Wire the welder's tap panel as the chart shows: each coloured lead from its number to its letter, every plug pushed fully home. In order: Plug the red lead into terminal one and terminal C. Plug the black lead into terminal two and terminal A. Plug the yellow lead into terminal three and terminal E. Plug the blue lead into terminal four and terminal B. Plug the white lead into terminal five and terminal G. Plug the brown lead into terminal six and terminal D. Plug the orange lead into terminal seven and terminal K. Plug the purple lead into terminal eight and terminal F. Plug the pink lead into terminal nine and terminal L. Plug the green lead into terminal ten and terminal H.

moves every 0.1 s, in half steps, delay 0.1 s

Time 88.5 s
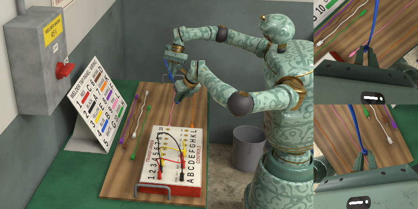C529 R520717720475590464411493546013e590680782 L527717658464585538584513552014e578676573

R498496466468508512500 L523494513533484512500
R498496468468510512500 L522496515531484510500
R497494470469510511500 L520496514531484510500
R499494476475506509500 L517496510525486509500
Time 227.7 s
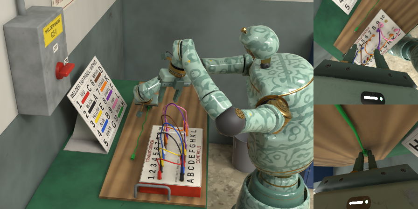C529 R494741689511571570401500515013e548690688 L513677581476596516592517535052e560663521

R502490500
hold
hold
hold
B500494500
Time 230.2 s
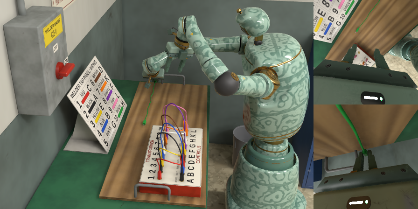C529 R502739757511571570401500516013e556688757 L520676649476596516592517535052e567663588

R502488504 L496510504498502500500
R503474512 L489526511494506499500
R503456523 L476550519488510501500
R506444535 L467570528482514500500
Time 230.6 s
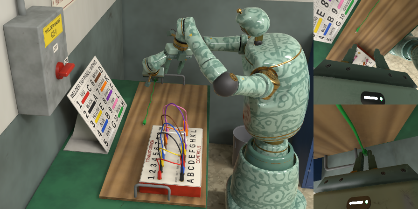C529 R502736757511571570401500515013e556686758 L519679649477596515593517533052e566664589

R509448547e507446543 L460582534480518500500
R510460555 L458586535478520499500
R507474547 L458586533478520499500
R505486531 L458584533478518499500
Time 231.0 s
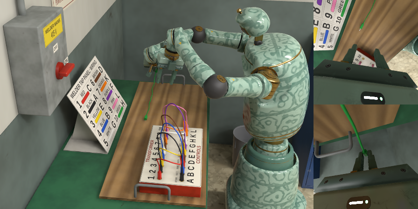C529 R503726767511571570401500515013e557675768 L510696656479598504596520518052e557671597

R502494514 L460580532474516497500
R503496506 L465574528470514495500
L467566526467512492500
R502498502 L469562525465512488500
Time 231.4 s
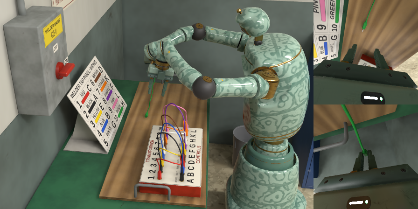C529 R504725771511571570401500515013e558674771 L501713663481597487598519502052e548677609

L469560525465510488500e469526591
L469560525465510488500
L471558525465510490500
L473552521467510490500
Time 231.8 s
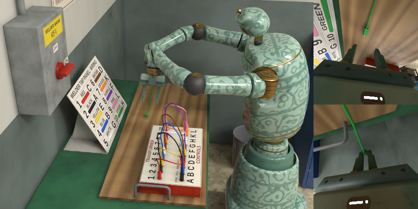C529 R504725771511571570401500516013e558674772 L494727668489593464599508491052e542682628

L480536516477508493500
L489520509486504498500
L496508504494502501500e500500520
L498502502498502500500e501492508
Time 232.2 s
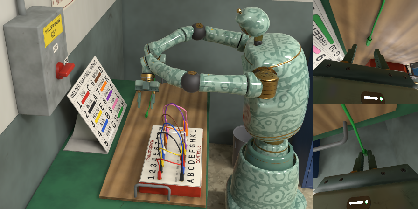C529 R504725771511571570401500516013e558674772 L490736672492585449599500485052e540688644

hold
hold
hold
hold
hold
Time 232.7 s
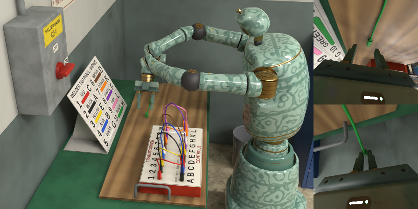C529 R504724771511571570401500516013e558674772 L489736672492585448599500484052e540687645

L506506499492498501470
L511514495484496502500
L511522495481496504500
L507526493484498502500
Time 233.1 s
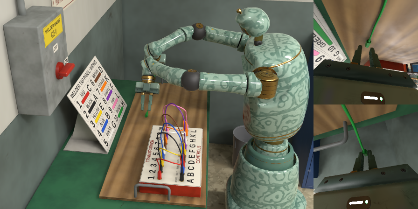C529 R504724771511571570401500516013e558674772 L491739672492581442599500486022e541687647

L505522494490498501500
L502514498
hold
hold
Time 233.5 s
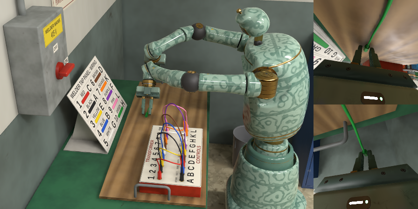C529 R504724771511571570401500516013e558674772 L491743671492577436599500488022e541690650

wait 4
L502498500
hold
hold
L502498500498500500478
hold
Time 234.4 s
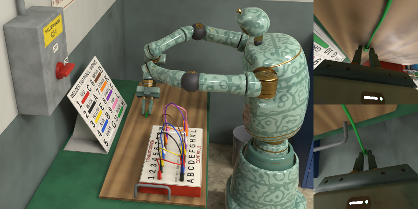C529 R504724771511571570401500516013e558674772 L491743671492577436599500488019e541690650

hold
hold
R500494498498500500500 L502496500504500500500
R500488496492500501500 L502490504508500501500
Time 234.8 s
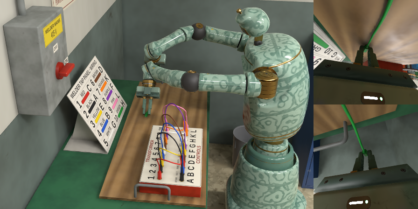C529 R504724771511571570401500516013e558674772 L491743671492577436599500487014e541690650

R501480490483500504500 L503478508516500500500
R500470486475500505500 L505466513527498497500
R498468482469502507500 L508460515532496500500
R499478478467506508500 L514460516534492504500
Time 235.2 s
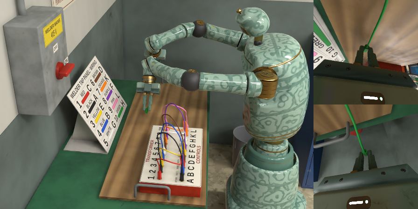C529 R503720769509580559401499516013e559671775 L492738673493585448599501488014e540687646

R499488476467506510500 L520462518536486506500
R497496473468508512500 L522464519535484508500
R497502473468508512500 L524466519533482510500
R497504471468508512500 L526466517533482510500
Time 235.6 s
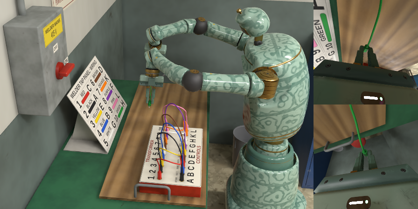C529 R502718763504594535403495522013e561670783 L496729677491596473600509501014e541681632

R497502471468510512500 L526466517535482510500
R499500474468510512500 L526466517535482510500
R499500472466508512500 L524466519533480510500
R497502471466508512500 L526468521533480510500
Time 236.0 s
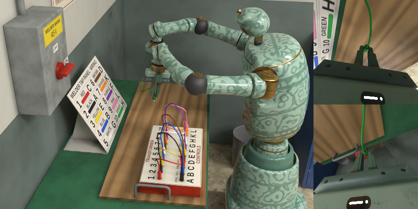C529 R502719758497599515405493529013e563671788 L501723681486599494598515515014e543680622

R497500471468508512500 L526474521533482510500
R495498469468510512500 L528482519533484512500
R496496467468510512500 L530488522533482512500
R496496467468508512500 L530492522533482510500
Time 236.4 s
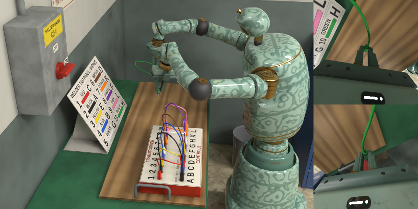C529 R500719751488599492408492537013e565675796 L507718685477596515593517532014e546681613

R496496465468508512500 L530494522533484510500
R496496465468508512500 L530496524535484510500e516538464
R496494465468508512500 L530496524535482510500
R496494465468508512500 L530496524533482512500
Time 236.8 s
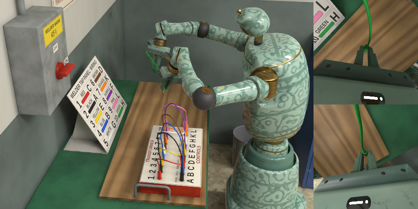C529 R499718744478593471411493545013e567681802 L513717690467588534587514548014e549687604

R496494467468510512500 L532494524533484512500
R496496467468510512500 L532494522533484512500
R496494467468508512500 L530496522533484510500
R495494469471508511500 L528496521531484510500
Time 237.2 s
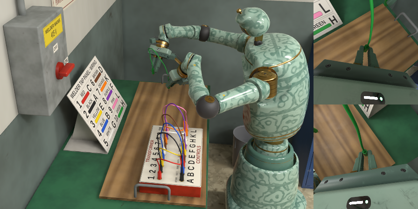C529 R498717737468582453415496552013e570688806 L519716695454574549578508562014e553694599

R497496473475506509500 L524496519525486509500
R500498482483504508500 L517496512517490506500
R501496490489502505500 L509496507510496503500
R500498496
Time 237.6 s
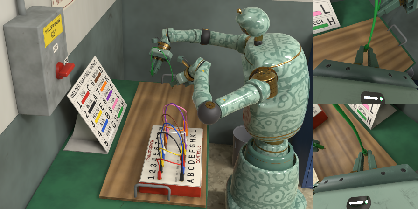C529 R497717732461571442417500556013e572694809 L523716698446563556572500569014e555699597

L502500500502500500500
hold
hold
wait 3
B497504506
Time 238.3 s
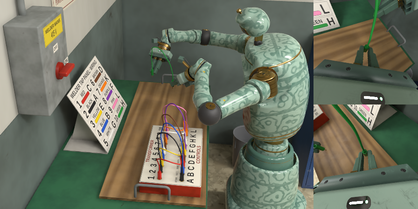C529 R497717732461570441417500556013e572695809 L524716698446562557572499569014e555700597

B491512517
B484522529
B478530540
B473536548
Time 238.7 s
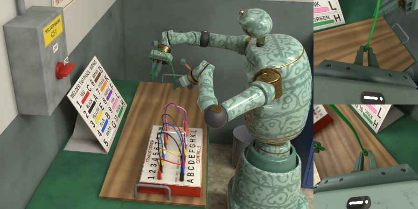C529 R498717719464570439414500552013e570695800 L526716687443562554569500573014e563700587

B470539553
B469540554
B471538552
B475534546
